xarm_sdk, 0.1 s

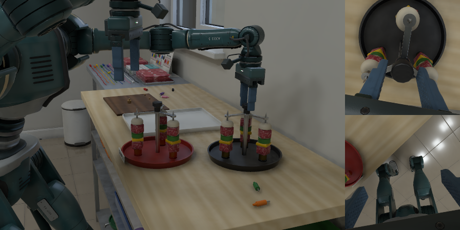R 346 -69 333, 0 0 -100, 0 -100 0, 110. L 623 266 175, 0 0 -100, -42 91 0, 44. Base. Camera 609 -907 499, -18 94 -30, 98 19 0
right.set_servo_cartesian([345.8, -69.1, 333.2, -180.0, 0.1, 0.0])
right.set_gripper_position(850)
left.set_servo_cartesian([623.2, 266.0, 174.8, -180.0, -0.1, -155.4])
left.set_gripper_position(340)
base.move(0.0, 0.0, 0.0)

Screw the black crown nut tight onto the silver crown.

left.set_servo_cartesian([622.1, 264.1, 192.8, -180.0, -0.1, -155.4])
